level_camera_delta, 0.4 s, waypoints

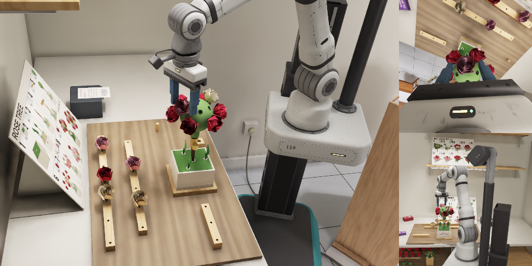R 5 570 943, 3 100 0, -69 2 73, 62. Base. Camera 870, 5 57 82, 100 -8 0

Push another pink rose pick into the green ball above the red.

R490463507495495501500 B500500500
